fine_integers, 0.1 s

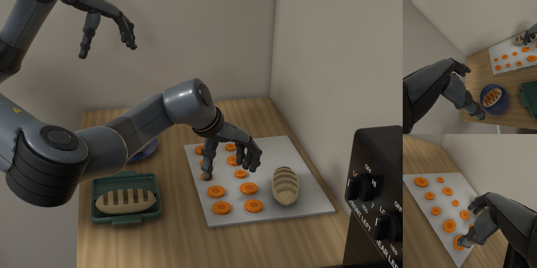R 618 -303 991, -1 0 -100, 100 1 -1, 76, tips 17 0 124, 28 93 125, 6 93 125, -17 93 121. L 506 6 1187, 0 0 -100, -100 0 0, 96, tips 17 13 122, 29 -106 123, 6 -107 125, -18 -107 121. Base. Camera 26 -1090 1637, 48 72 -50, 83 -56 0
61803,-30318,99081,-22053,-22262,134,7579,1680,35,12361,2776,9260,12453,560,9269,12453,-1673,9304,12066,50554,609,118731,-22222,22202,22,9600,1688,1266,12195,2906,-10598,12349,560,-10690,12459,-1799,-10701,12099,0,0,0

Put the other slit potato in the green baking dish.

64432,-31600,99269,-23789,-20515,105,7587,1702,94,12360,2802,9278,12452,560,9289,12454,-1697,9355,12057,50528,611,118739,-22224,22208,18,9600,1688,1265,12196,2906,-10598,12349,560,-10690,12459,-1799,-10701,12099,14,0,0
